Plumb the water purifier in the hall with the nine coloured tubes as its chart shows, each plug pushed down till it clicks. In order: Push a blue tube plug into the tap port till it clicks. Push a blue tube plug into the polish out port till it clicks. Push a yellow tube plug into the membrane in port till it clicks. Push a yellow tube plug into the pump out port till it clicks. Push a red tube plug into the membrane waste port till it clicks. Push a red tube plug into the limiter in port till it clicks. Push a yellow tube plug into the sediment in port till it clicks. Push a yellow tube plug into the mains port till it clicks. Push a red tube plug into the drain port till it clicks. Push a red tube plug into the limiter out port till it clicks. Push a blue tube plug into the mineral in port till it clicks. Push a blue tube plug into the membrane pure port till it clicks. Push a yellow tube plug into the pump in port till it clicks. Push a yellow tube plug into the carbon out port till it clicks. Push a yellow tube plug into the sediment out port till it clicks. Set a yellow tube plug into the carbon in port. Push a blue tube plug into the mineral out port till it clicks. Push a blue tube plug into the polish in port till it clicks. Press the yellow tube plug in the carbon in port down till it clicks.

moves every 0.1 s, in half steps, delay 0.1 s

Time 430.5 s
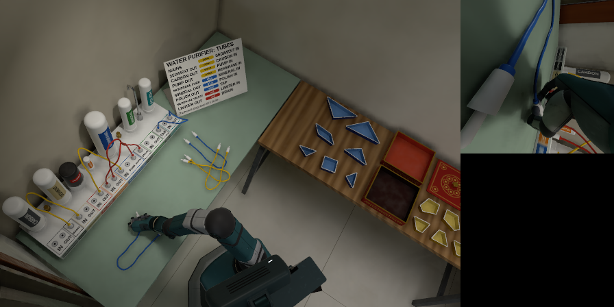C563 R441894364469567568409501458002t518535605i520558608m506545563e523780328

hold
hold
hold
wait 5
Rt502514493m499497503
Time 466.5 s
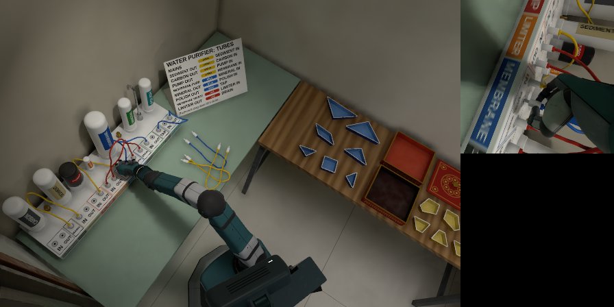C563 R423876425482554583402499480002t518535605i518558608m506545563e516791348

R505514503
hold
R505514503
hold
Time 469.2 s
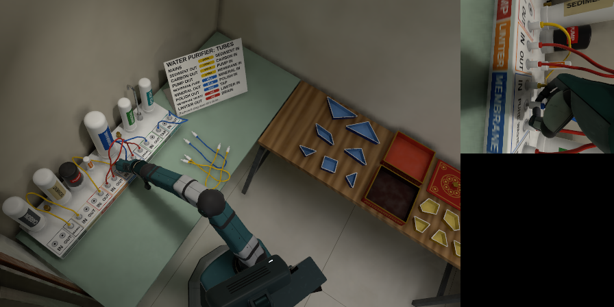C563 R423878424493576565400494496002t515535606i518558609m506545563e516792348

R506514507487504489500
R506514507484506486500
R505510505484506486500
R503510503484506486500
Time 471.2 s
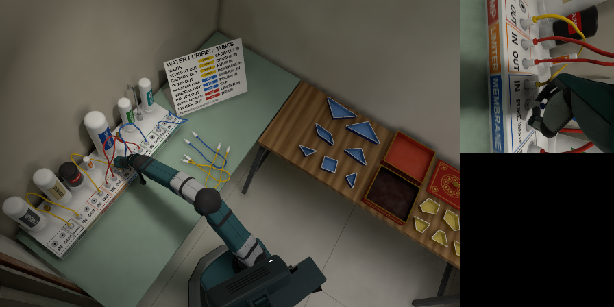C563 R423879424505586551400505503002t516535605i518559609m506545562e513795351

R510532497
R508532498
R507526496
hold
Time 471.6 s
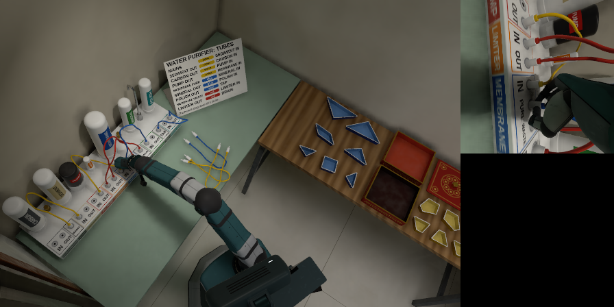C563 R423881424504586551400502504002t515535605i518559609m506545562e513795351

R507526496
hold
hold
R507526496
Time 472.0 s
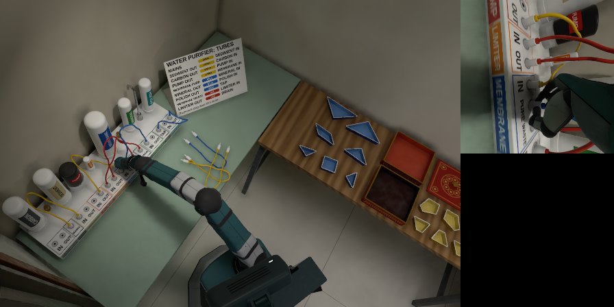C563 R423881424504586551400502504002t515535605i518559609m506545562e513795351

hold
hold
R507514496
R507502496
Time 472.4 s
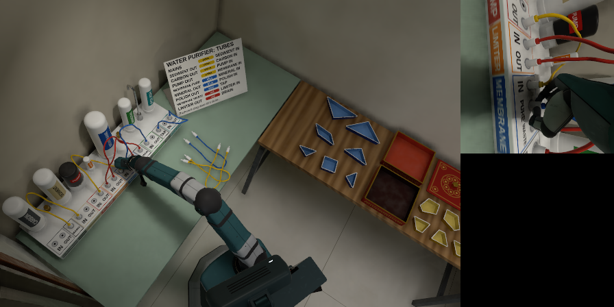C563 R423881424504586551400502504002t515535605i518559609m506545562e513795351

R508500498
hold
hold
hold
R506502498
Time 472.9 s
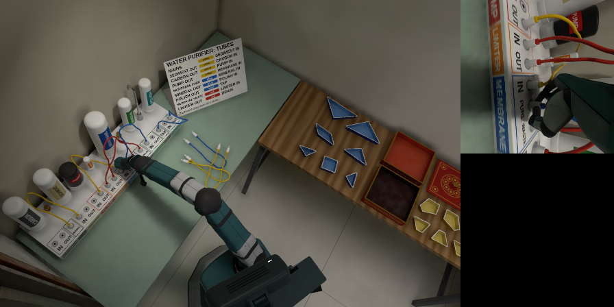C563 R423881424505586551400503504002t516535606i518560610m507545562e514795351

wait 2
Rt504514493i504482489
Rt503505497i502492494m500499505
Rt502495500i500503497m500497508
Rt501493501i499507498m500499508
Rt500491502i499508499m500500508
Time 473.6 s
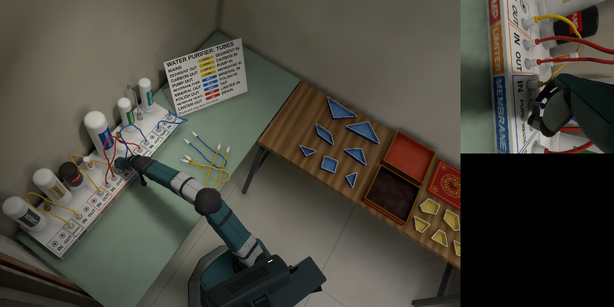C563 R424880424505586551400504504003t518534605i518562608m507542566e514795351

Rt500494501i499506500m499501510
Ri500504500m499502511
Rm499503510
R499500498m499504508
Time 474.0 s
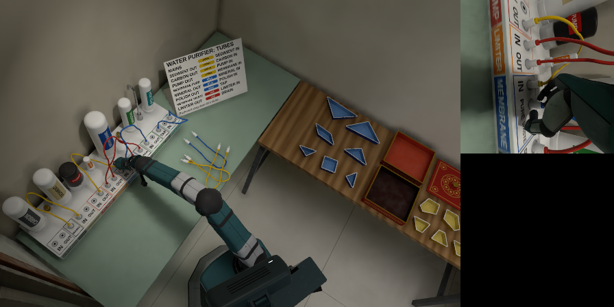C563 R424880423505586551400504504014t517526606i517569608m506542574e514794351

R496492495499498498500
R497480490m500503506
R501466487499498498500t500501500i500499500m500502504
R509454481m500502503
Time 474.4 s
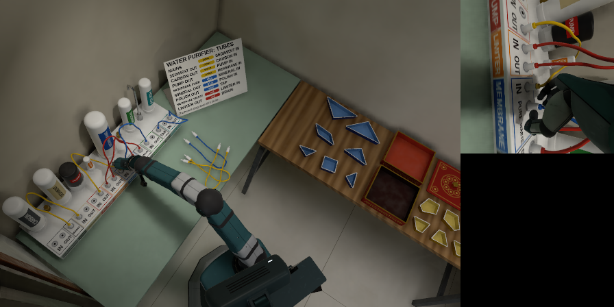C563 R424877422505586551400504503016t518526606i517570608m506545579e515793349

R524450474i500498500m500500499
R548454463m500499497
R574464447m500499496
R570476453
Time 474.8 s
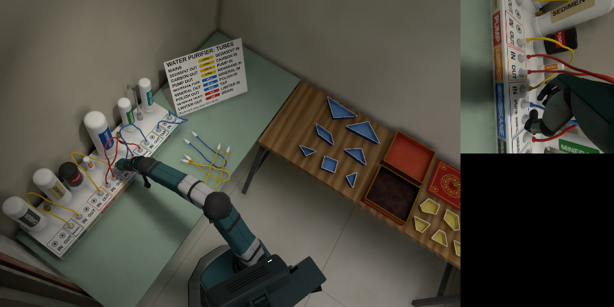C563 R433867414505586551400504502014t518527606i518568608m506545578e525783341

R539490476m500499498
Rm500499498
hold
hold
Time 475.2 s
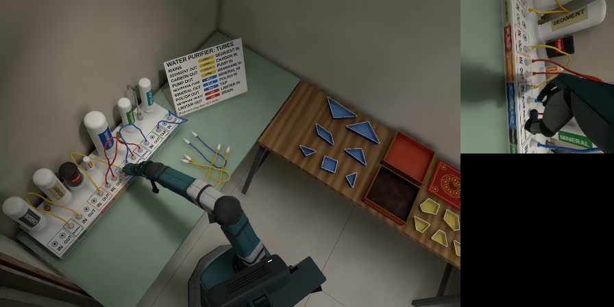C563 R438865410505586551400504502014t518527606i518567608m506544575e529780338

R536494479t499491501i499508500
R566492462498504501500t498485507i498518511
R565490473493512504500t498482515i498522518
R544496500486522508500t499483516
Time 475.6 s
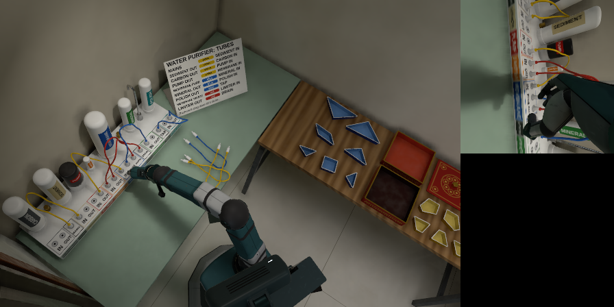C563 R447864405505586550400503504030t516517611i516580615m506544575e534776335

R530500518481532512500t501490510i500506506
R528496525478538517500t501495504
R529496527476540517500
R527498528478540517500t500499500
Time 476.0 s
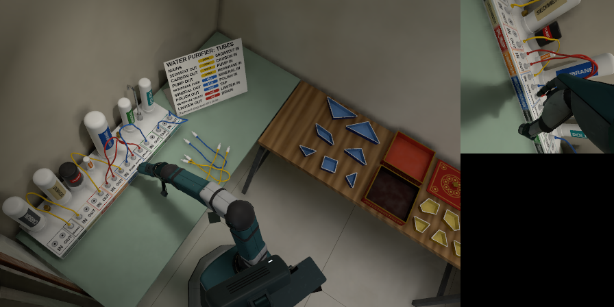C563 R454864408506593535404496528049t517504625i515591625m506544575e539775334

R529498527478538517500t498499500
R530498525480536516500
R529498523480536518500
R531500522482536518500
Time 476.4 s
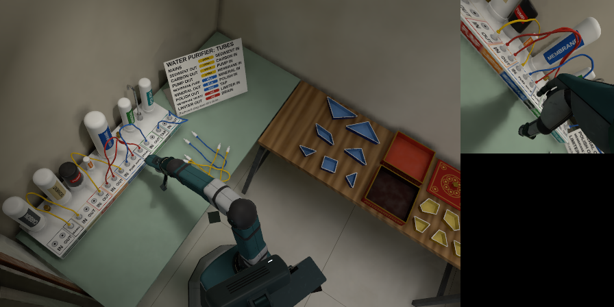C563 R459863413502598519417491555050t515503625i515591625m506544575e541774335

R533500522482536518500
R531500522482536518500
R531498522482536518500
R533500522482536518500
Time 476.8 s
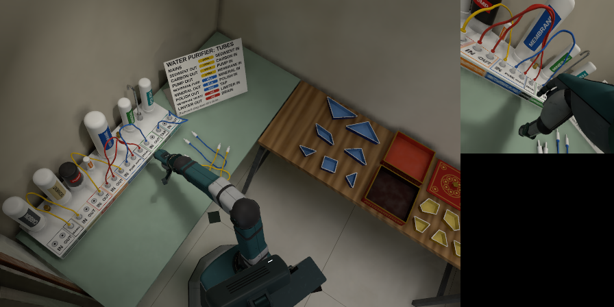C563 R465863416491599506436490576050t515503625i515591625m506544575e543774335

R535500521482536518500
R533500522483536520500
R533500522485536519500
R533500522485536519500
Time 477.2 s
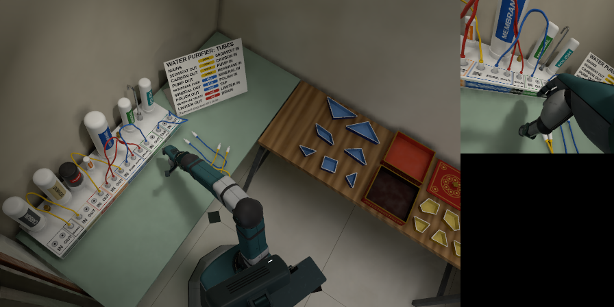C563 R471863420478597497460494592050t515503625i515591625m506544575e545773335

R535500521485538519500
R535504521485536519500
R535514519485536519500
R535526519485536519500
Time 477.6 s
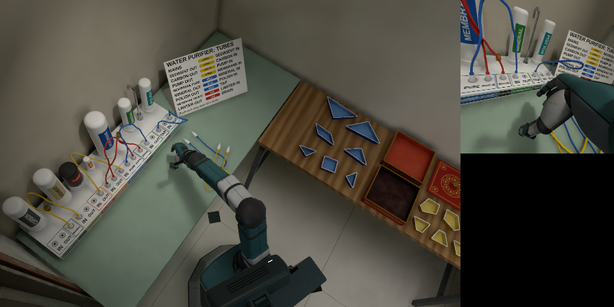C563 R477864424463593494487501599050t515503625i515591625m506544575e547773335

R535540519485538521500
R535550521485538521500
R535560519487536520500
R532564518488534518500
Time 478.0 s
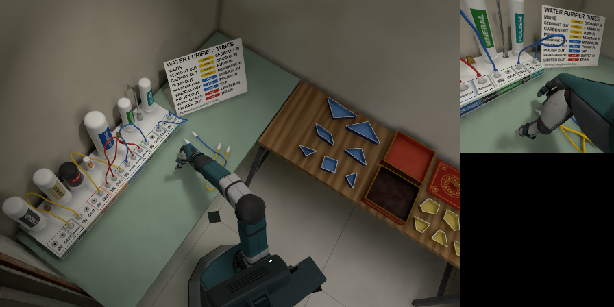C563 R484872428448585497514512598050t515503625i515591625m506544575e547774338

R522540510493522512500
R510514505
hold
R502500501
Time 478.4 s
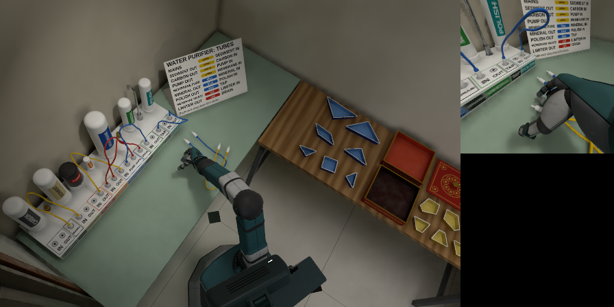C563 R487879430441581500525518595050t515503625i515591625m506544575e546776343

hold
hold
R500500500
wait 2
R498506499
R495514497498500501500
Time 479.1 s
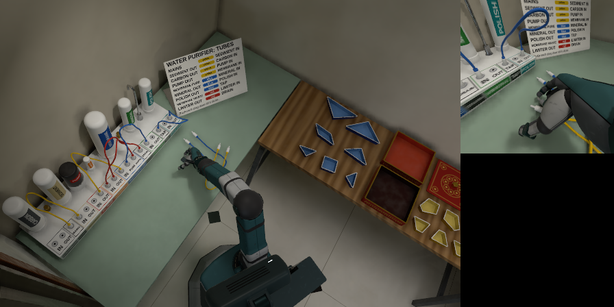C563 R487880430441581500525518595050t515503625i515591625m506544575e546776343

R493518498
R494516500
R494514500
R493516498
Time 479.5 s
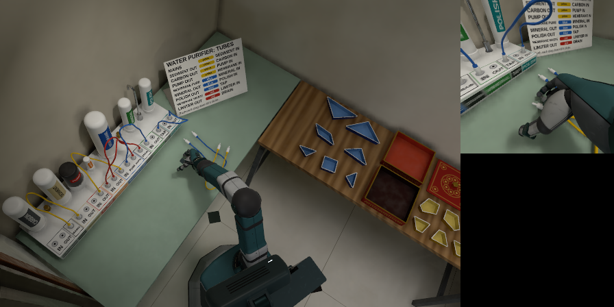C563 R486883430441581500525519595050t515503625i515591625m506544575e545777345

R495516497500498500500
R495516497
R498520499
R499524496
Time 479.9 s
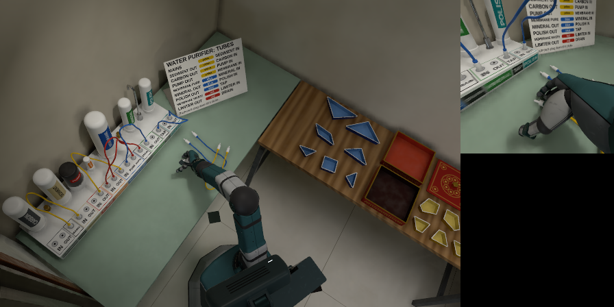C563 R485886429441581499524519595050t515503625i515591625m506544575e543778347

R494516481500498500500
R491506463500496500500
R492500459500494500500
R495500462
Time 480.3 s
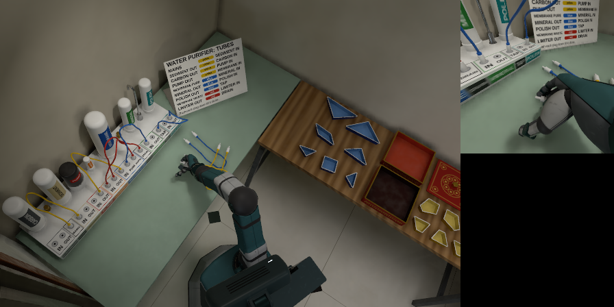C563 R484889424441580498522519596050t515503625i515591625m506544575e542778347

R496500464500496500500
R496498466500496500500
R497488482
R499474498
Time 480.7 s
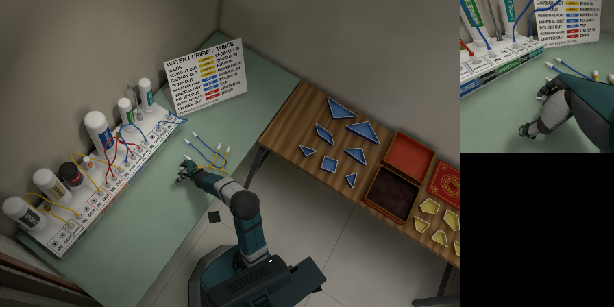C563 R483889417441580496519519596050t515503625i515591625m506544575e543776343

R508472506502500499500
R519476509506500498500
R526482511508502500500
R528486511508502500500
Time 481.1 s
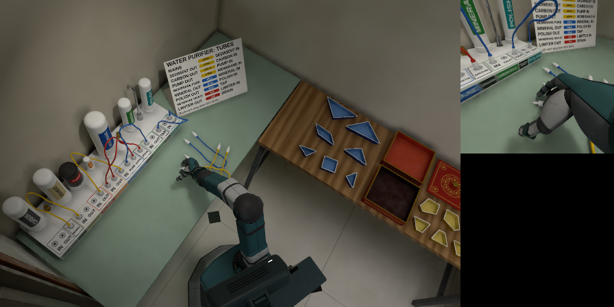C563 R486883419441581498519516597050t515503625i515591625m506544575e546775340

R526492511508502500500
R527498513508502500500
R529502513508502498500
R530506510510502497500
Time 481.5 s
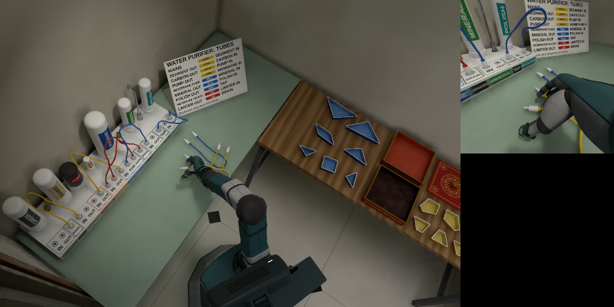C563 R491882421441581504520510597050t515503625i515591625m506544575e548774338

R530510510510502499500
R528512511508502500500
R517508508
R507504504502500499500
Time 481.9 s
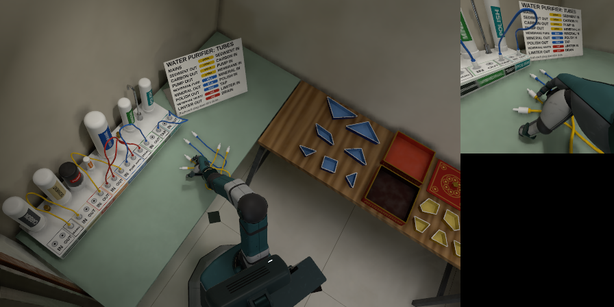C563 R497884423442581510522504598050t515503625i515591625m506544575e549774340

hold
hold
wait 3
Rt501504497i500492490
Rt501509490i501488483
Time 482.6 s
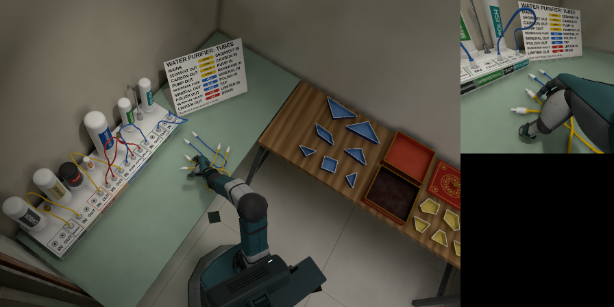C563 R497884424442581510522503598049t515503625i515590625m506544575e549774340

R498500501t501512483i501489484
Ri501491491
R498500501499498498500t500509490i501490497
Rt501510496i501493499
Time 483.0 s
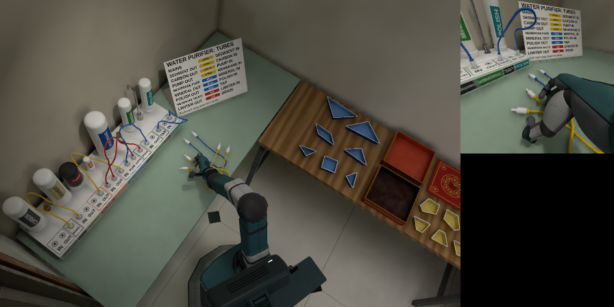C563 R497884424442581510521503598027t516517608i517573608m506544575e549774340

Rt501508499i501495500
Rt500502500i500497500
R498500501500498500500
R496502501501498498500t500499500
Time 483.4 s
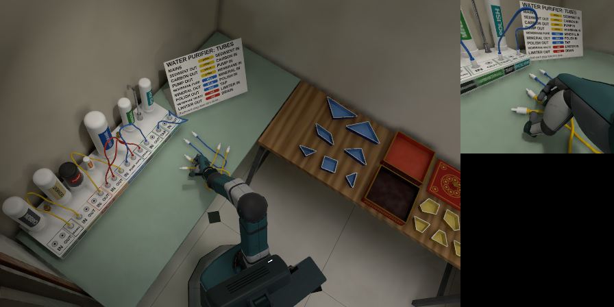C563 R497884424443581509521503598018t517524607i517568608m506544575e549774340

R497504503501496498500t500503500
R495506504501496496500t500501500
R493508504499496496500t500503499i501496499m500500498
R490510503500494494500t500502500i500499500m500500499
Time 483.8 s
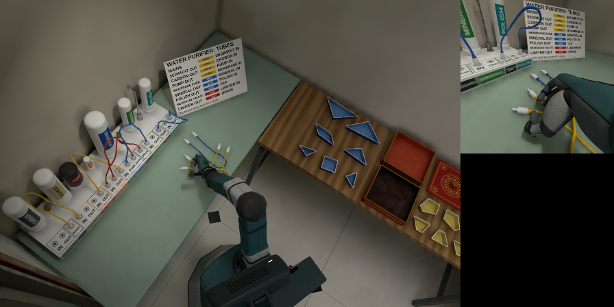C563 R496885424444583508518502598016t517525607i517568608m506544575e548775341

R488510503500492494500t500503499i500497499
R489510505500494494500t501501500i500501500m500500501
R491512505501494496500
R491514505501494496500
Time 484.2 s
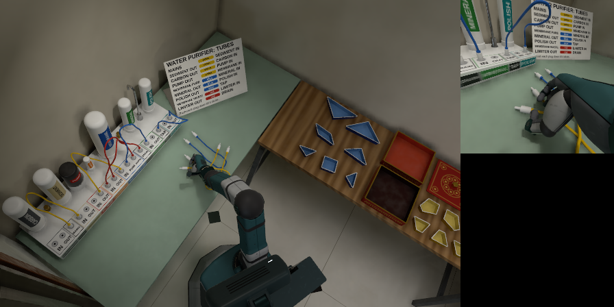C563 R494888425448585505513501599013t517527606i518566607m506543574e546776344

R491512505
R490512503501496498500
R492514502
R492516502499498498500
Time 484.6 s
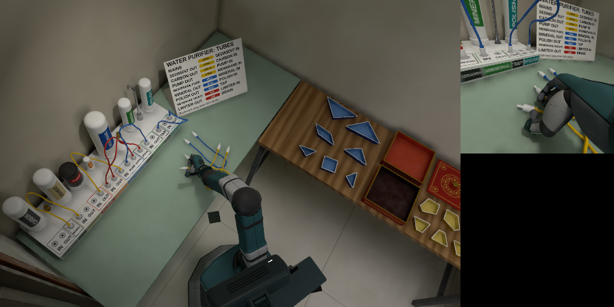C563 R492891426450586505510501600013t518527606i518567607m506544574e545777346

R492516502
R494516500500498500500
R494516500
R493516498
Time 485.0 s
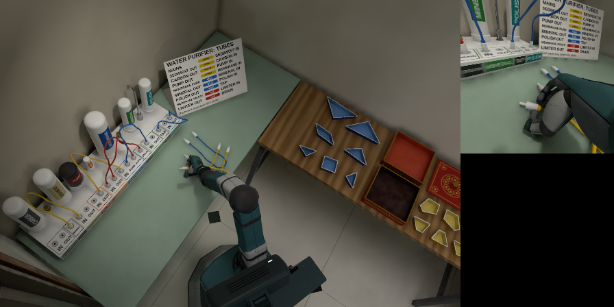C563 R491894426450587504509501600014t518527606i518567607m506544574e543779349

R496512499
hold
hold
Rt500505501i500496501
